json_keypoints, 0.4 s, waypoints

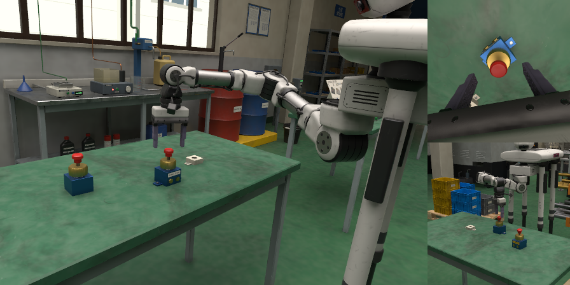R 744 126 136, 1 1 -100, 52 85 1, 80. Base. Camera 42 879 446, 55 -79 -28, -81 -59 8
{"arm": {"points": [743.3, 125.5, 256.0, 718.0, 83.7, 135.6, 770.0, 168.5, 136.4]}, "base": [0.0, 0.0, 0.000]}

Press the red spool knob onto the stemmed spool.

{"arm": {"points": [743.4, 125.6, 331.5, 718.0, 83.7, 211.1, 770.0, 168.6, 211.8]}, "base": [-0.2, -0.2, 0.000]}
